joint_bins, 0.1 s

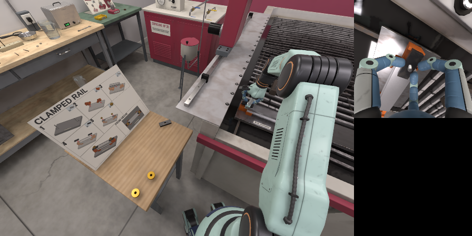R joints 34 46 69 11 56 4, 523 -336 913, 7 4 -100, 73 -69 3, 26, tips 0 -26 133, 14 11 130, -15 11 130. Torso joints 269. Base. Head -12 52. Camera 47 194 1512, 60 -13 -79, -21 -98 0

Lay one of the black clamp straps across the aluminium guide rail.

128 128 128 128 128 128 19 128 127 128 128 128 128 128 128 128 128 128 128 128 128 128
